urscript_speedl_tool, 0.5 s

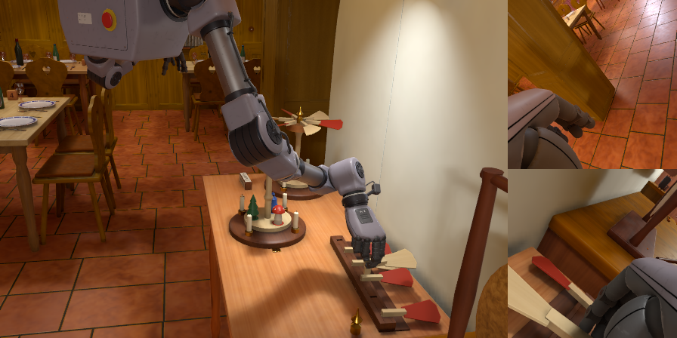R 302 596 967, 3 100 -3, 31 -4 -95, 7, tips 15 35 124, 21 57 125, 5 56 125, -11 40 60, -27 37 54. L -321 278 1880, 0 100 0, -57 0 -82, 96, tips 15 12 123, 26 -105 124, 5 -106 125, -16 -106 122, -40 -102 103. Base. Camera 1526, 1 35 94, 100 -3 0

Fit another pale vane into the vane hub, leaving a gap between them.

speedl(in_tool([-0.010, -0.115, -0.138, 0.04, 0.05, -0.69]), a=5) # right
rq_move(255) # right
set_thumb([0.000, 0.000, 0.000]) # right
set_index([0.000, 0.000, 0.000]) # right
set_middle([0.000, 0.000, 0.000]) # right
set_ring([0.000, 0.002, -0.003]) # right
set_little([0.000, 0.002, -0.004]) # right
speedl(in_tool([0.000, 0.000, 0.000, 0.00, 0.00, 0.00]), a=5) # left
rq_move(0) # left
set_thumb([0.000, 0.000, 0.000]) # left
set_index([0.000, 0.000, 0.000]) # left
set_middle([0.000, 0.000, 0.000]) # left
set_ring([0.000, 0.000, 0.000]) # left
set_little([0.000, 0.000, 0.000]) # left
set_base([0.000, 0.000, 0.000])
